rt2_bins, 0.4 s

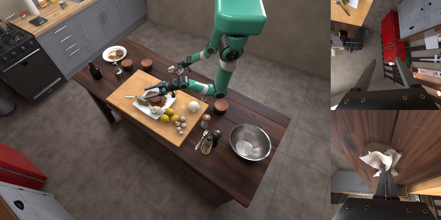R 329 -325 920, 56 -27 -78, 43 90 0, 2. L 433 276 1284, 93 16 -34, -17 98 0, 58. Base. Camera 159 923 2119, 14 -54 -83, -99 -16 -6

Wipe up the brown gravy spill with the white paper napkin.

0 124 110 128 128 127 128 255 128 128 128 128 128 128 69 128 128 128
